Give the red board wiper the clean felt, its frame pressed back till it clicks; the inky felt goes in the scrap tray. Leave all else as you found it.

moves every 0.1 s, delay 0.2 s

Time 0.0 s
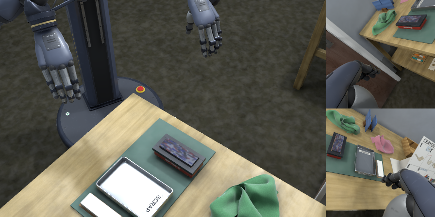C549 R438667419500600500543500410096t515488623i521606624m504606625r487607622l472604602e353650442 L523684478500600500457500590096t515512623i521394624m504394625r487393622l472396602e537690553

hold
B505500498
B518500493
B533500487
B543499483
B544499482
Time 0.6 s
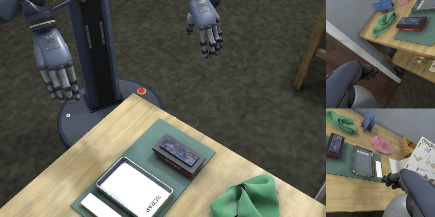C549 R438666413500600499542499409096t515488623i521606624m504606625r487607622l472604602e354650437 L524683471500600499458501591096t515512623i521394624m504394625r487393622l472396602e540690545

B535500486
B519500494
hold
hold
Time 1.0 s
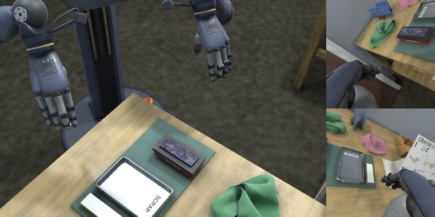C549 R439668397500600501538501407096t515488623i521606624m504606625r487607622l472604602e355650427 L528684452500600501462499593096t515512623i521394624m504394625r487393622l472396602e546690527

hold
hold
hold
R500500500 L500500500
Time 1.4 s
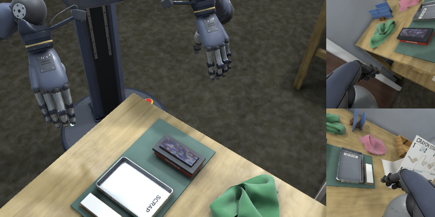C549 R439667399500600500538500407096t515488623i521606624m504606625r487607622l472604602e355650427 L527684453500600500462500593096t515512623i521394624m504394625r487393622l472396602e546690527

Ri501500500r500487501l500497502
Ri502500500m501500500r500460494l502476507
Rm502500500r502439468l506444494
Ri502500500m502500500r503448451l507438465
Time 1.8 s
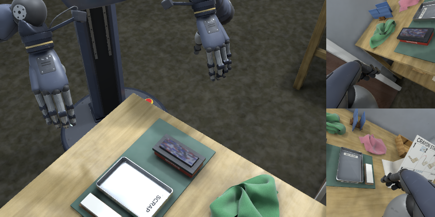C549 R439667399500600500538500407096t515488623i522605624m504606625r487591622l472598606e355650427 L527684453500600500462500593096t515512623i521394624m504394625r487393622l472396602e546690527

Rr502474452l505461454
Rr501495473l502489463
Rl500500487
Rr500500498l501500498 Lt500499500i500501500m500502500r500502500l500501501
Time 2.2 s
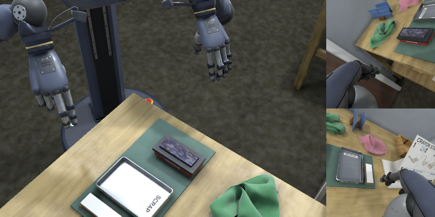C549 R439667399500600500538500407096t515488623i524605624m506606625r490540569l479538565e355650427 L527684453500600500462500593096t515512623i521394624m504394625r487393622l472396602e546690527

Rr500500499l501500498 L498500493500503500500t500490501i500510501m500510500r500510500l500507504
R500499500l500501497 L494499484500506501500t500492502i500504501m500503500r500507500l500504502
L490499472500511501500t500497501i500502501m500501500l500503502
L486499461500515501500t500496500i500504500m500505500r500504500l500503501
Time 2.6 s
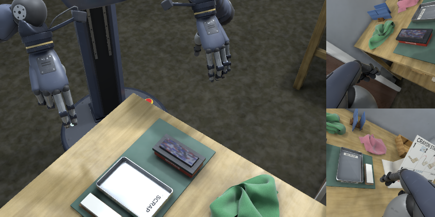C549 R439667399500600500538500407096t515488623i524605624m506606625r490540566l479538561e355650427 L526684450499600500466500594089t515505624i521401625m504400625r488401622l472400605e546690525

R500500500 L484500456500517502500t500479501i500513501m500507500l500502501
L483501456500518502500t500501500i500499500m500501500r500501500l500499500
R505502504500502499500 L485503458500519502500t500499500i500499500m500501500r500501500l500501501
R513506508500504497500 L486503459499519502500t500508499i500498499m500501500
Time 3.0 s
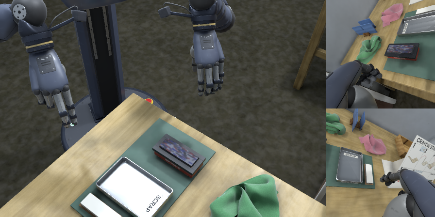C549 R439667399500600500538500407096t515488623i524605624m506606625r490540566l478539560e355650427 L520684432497600502490498599072t515493626i521408626m504404625r488404622l472403606e544687511

R523512514500507496500 L487505461499519502500t500502499
R533517518500510494500 L488507463500519502500
R540519519500510494500 L489508465500519503500
R543519518501509494500 L489509467499519503500
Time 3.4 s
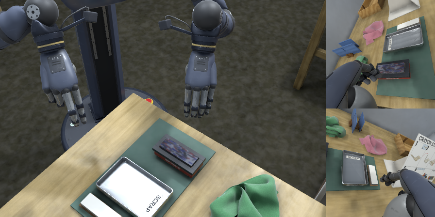C549 R446670403505600500530498405096t515488623i524605624m506606625r490540566l478539560e360654426 L515685418496600503515498599081t515501625i521406626m504405625r488404622l472404607e543684502

R545518517501509495500 L490510469499519502500
R546518515500509495500 L490510470499519502500
R547518514500508495500e547514502 L491512472499518502500
R547518513500507496500e545511503 L492514473500518502500
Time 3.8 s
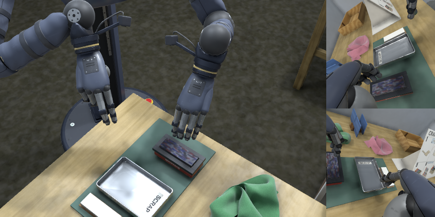C549 R468679411514599499515497401096t515488623i524605624m506606625r490540566l478539560e384666424 L510690402493600505545499589081t515501625i521406626m504405625r488404622l472404607e539678489

R546517511500506496500 L493518480500514502500e497487484
R544516510500505496500 L496522489499508501500e501494494
R536513509500504497500 L500518496499503500500
R526509507500503498500 L500509500
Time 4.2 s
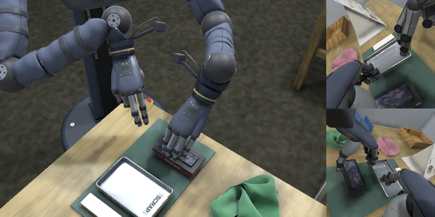C549 R488687416520598498505497400096t515488623i524605624m506606625r490540566l478539560e403670427 L507698393492599507562499578081t515501625i521406626m504405625r488404622l472404607e537672482

R514505504500502498500
hold
hold
L500500500
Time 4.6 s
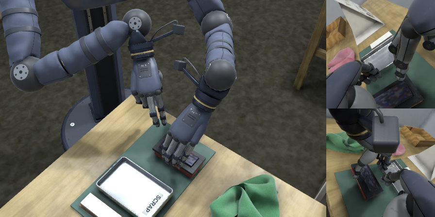C549 R495690418522598497502497400096t515488623i524605624m506606625r490540566l478539560e410672429 L507700393492600506563500578081t515501625i521406626m504405625r488404622l472404607e537673483

Li500501500m500502500r500502500
R503504498 L500509500t500496500i500504500m500505500r500505500l500502501
R508511495 L501521500500501500500i500504500r500505500
R513519491500501500500 L501524500i500504500m500505500r500505500l500503501
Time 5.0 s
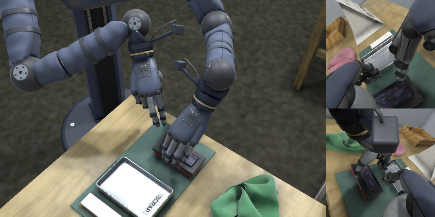C549 R495690418522598497502497400096t515488623i524605624m506606625r490540566l478539560e410672429 L507701393492600506563500578079t515501625i521407625m504407625r488406622l472404607e537673483

R518525487 L501519500t500497500i500505500m500505500r500505500l501504502
R516525489 L500511500t500497500m500505500r500505500
R510520493 Lt500497500i500505500m500505500r500505500l500508501
R505514496 Lt500497500i500505500m500505500r500505500l500505501
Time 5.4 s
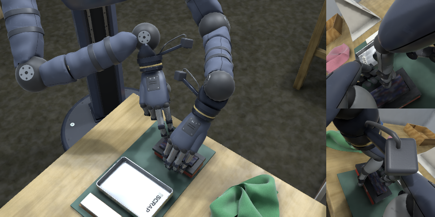C549 R502700413521598498501497400096t515488623i524605624m506606625r490540566l478539560e413674431 L507709393492599507563500577068t515496625i521413625m504413625r488413622l473409609e535676484

R502510499e500500501 Lt500497500i500505500m500505500r500505500
R501508501 Lt500497500i500505500m500505500r500505500l500503500
R500508501 Lt500497500i500505500m500505500r500505500
R500510502 Lt500499500i500501500m500501500r500505500l500505500
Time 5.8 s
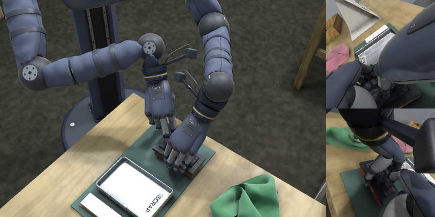C549 R504704412522597497501496400096t515488623i524605624m506607625r490540566l478539560e413674432 L507709393492600506563500577060t515493625i521418626m504418626r488419622l473415610e535675484

R500512502 Lt501484499i500508499m500504499r500502500l500504499
R500513502 L501501500t502470496i500515498m500508498r500503500
R500515502m500497502 Lt503462492i500519497m500511497r500505499
R500515502m499495503
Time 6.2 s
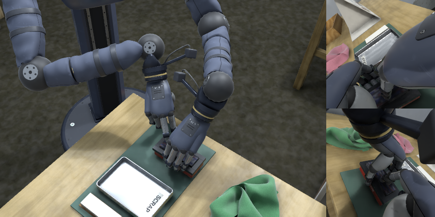C549 R504705413522597494500493400096t515488623i524605624m507610623r490540566l478539560e413675433 L507709393493600506563500577057t515491625i521419625m504419626r487419622l473421609e535675484

Lt503462491i500522496m501514497l500503500
R500514500m499492504
Rm499491504
Rm499490505 Lm500514497
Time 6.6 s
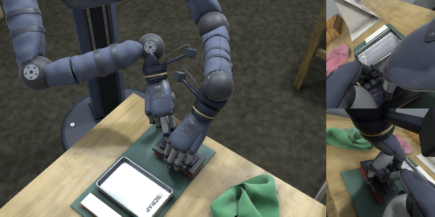C549 R504705414522597492500491400096t515488623i524605624m507611623r490540566l478539560e414676433 L507709393493600506563500577056t515490625i521419625m504419625r487419622l473424609e535675484

R499515500m499490505 L500499499
R499517500m499489505 L500498499
Rm499488504 L500497499
Rm498488504 L500495499
R500517500m498487504 L500494499
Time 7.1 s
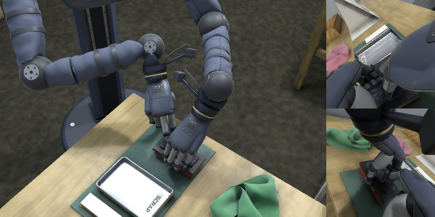C549 R504705414523597490500490400096t515488623i524605624m507610624r490540566l478539560e414676433 L507709393493600506563500577056t515490625i521419625m504419625r487419622l473424609e535675484

Rm498487504 L500492499
Rm498486504 L501494499
L501498498
Rm498484504
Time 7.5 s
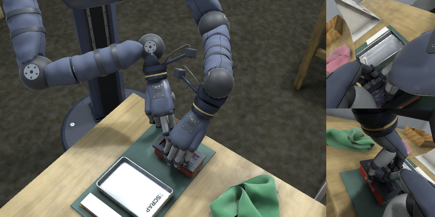C549 R504705414523597490500490401096t515488623i524605624m507610624r490540566l478539560e414676433 L507706394493600506563500577056t515490625i521419625m504419626r487419622l473424609e536675484

hold
Rm498483505
hold
Rt500502501i500497501m499484504 L500501498
R499511500t500510501i500487501m499484501 L500500498t503469494i499518497m501512497r501505499
R498502500t500511501i500485501m500484500 L501500498t502473496i499516498m501511498
R498486500t500513500i500498500m499486500 L504495496t501475496i499515498m500510498r501504500
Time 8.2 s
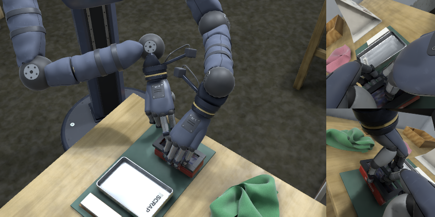C549 R504705413522597490500490401096t515489623i524604625m507609625r490540566l478539560e414676433 L507706394492600506563500577056t515490625i521419625m504419626r487419622l473424609e536675484

R497469501t500512500i500505500m499487500e503488490 L507487494t499477497i500514499m500508499r500503500
R491463497504505501500t500506500m500489500e505485489 L518485489t499478497i500513498
R484471494503511503500t500505500m500495500e505488493 L532490481t499479498i500513499
R483483492504514504500m500495500e506488494 L545494482t499480498i500512499
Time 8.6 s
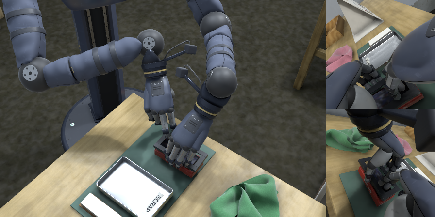C549 R502697413522598496500496400077t515505624i524600625m506593625r490540566l478539560e415672430 L509703391492599506564500577056t516491625i521419626m504420626r488420621l473424609e537672481

R485490490504516505500t500505500i500498500m499500500e507485492 L551493491500501500500
R490494488503517505500t500501500i500499500m500499500e510479489 L553492500i500511499m500507499
R497496487503516505500i500491500m500498500e512467484 L551490504500501500500t499480498
R504500484503516505500i500488500e518465487 L542492504500501500500
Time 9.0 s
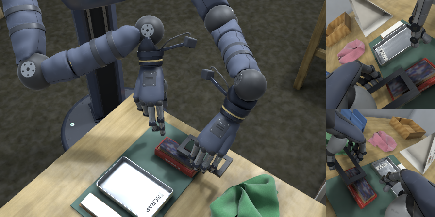C549 R495690409515599497478500402070t515509624i524600625m506588625r490540566l478539560e417665426 L528699386492599507564500577057t516492625i521420626m504420626r487420621l473424609e541661477

R509502480503517506500i500489500e526472496 L530494503r501502500
R517506478503516505500t500503500i500501500m500498500e534476503 L516498502
R525508477503516505500t500510500i500501501m500495500r500500498l501501498e541472509 L506499501
R525508480503513504500t500499500i500496500m500500501r501500500l501500500e541474513
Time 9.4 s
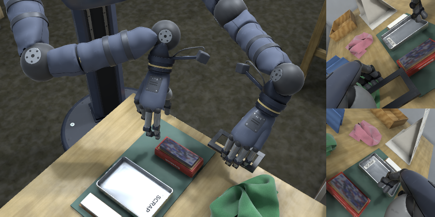C549 R497690402506600499455502411063t515508624i524589625m506586625r490540566l478539559e428652424 L544696388492599507565500576057t515492625i521420626m504420626r488420621l473424609e545655476

R521507484502510503500t500497500m500501500r500500501e536477515
R513505489500506501500r500500501l500500501e523485511
Re510493504
hold
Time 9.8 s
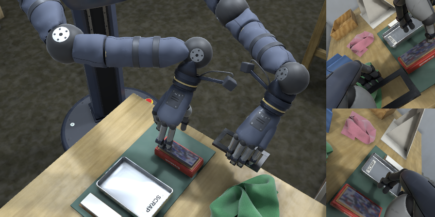C549 R507693394501600502440502420060t515510624i524586626m506585625r490540566l479539559e443643430 L545696388492599507565500576057t515492624i521420626m504420626r488420622l473424609e545655476

R500501500500500500500
L500500500
hold
Rt500502500i500499500m500498500
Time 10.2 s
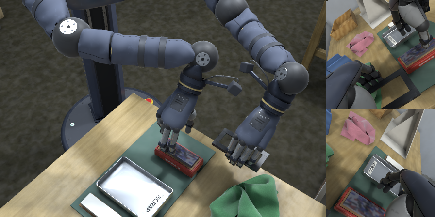C549 R507694393501600501439502421061t515509624i524585626m506585625r490540566l479539559e444642430 L545696388492599507565500576057t515492624i521420626m504420626r488420622l473424609e545655476

R499505500t500506500i500495500m500495500e499498499
R499513500e500497499
R500520501t500505500i500496500m500495500
R501524501500499500500t500504500i500495500m500495500
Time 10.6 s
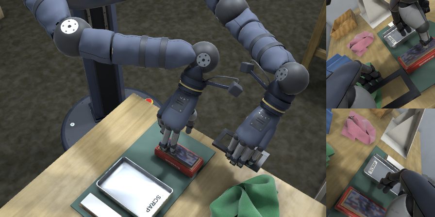C549 R508695393501600501439502421055t515512624i524583626m506582625r490540566l479539559e444641430 L545696388492599507565500576057t515492624i521420626m504420626r488420622l473424609e545655476

R501522501t500504500i500495500m500495500
R500516500i500495500m500495500
R499509500t500504500i500495500m500495500
Rt500504500i500494500m500495500
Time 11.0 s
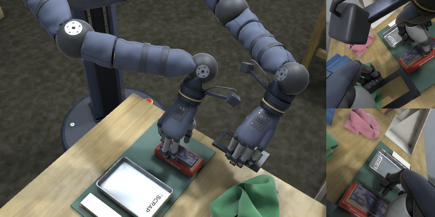C549 R508705393501600501439502420044t515517624i524577626m506576625r490540566l479539559e445645432 L545696388492599507565500576057t515492624i521420626m504420626r488420622l473424609e545655476

R500500500i500494500m500495500
Rt500504500i500494500m500495500
Rt500504500i500494500m500495500
Rt500501500i500497500m500498500
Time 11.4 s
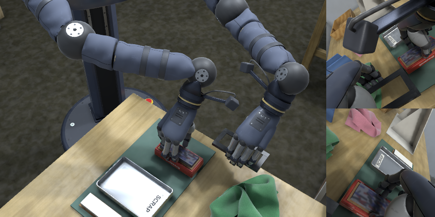C549 R508706393501600501439502420034t515521624i524570626m506570625r490540566l479539559e445646432 L545696388492599507565500576057t515492624i521420626m504420626r488420622l473424609e545655476

Rt500504499i500498499m500499499
R499493500t500509498i499496498m500497498r500500497l500500498
R498484499t501514497i499494498m500495498l501500497
R487482489r500500497 Lt501481498m501507498r499502500
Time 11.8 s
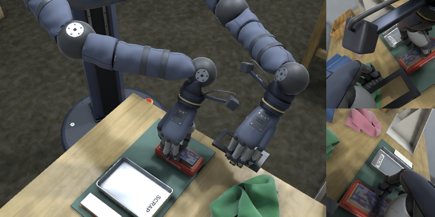C549 R508705393501600501439502420031t515522624i524568625m506569625r490540565l479539559e445645432 L545696388492599507565500576057t515492624i521420626m504420626r488420622l473424609e545655476

R473487478i499493499m500494499r500500497l501501497
R463493469r500500497e466494477
R460498466l500500498
R461503467r500500497l500500498
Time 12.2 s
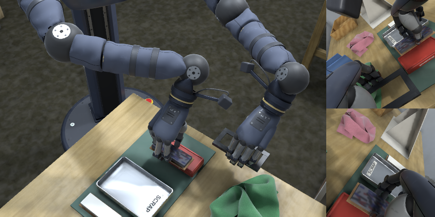C549 R500700387501600501439501420030t515523624i524568625m506568625r490540562l479540556e439644427 L545696388492599507565500576057t515492624i521420626m504420626r487420622l473424609e545655476

R463506469
R470507475
R478506482r500501498l500501498
R488504490
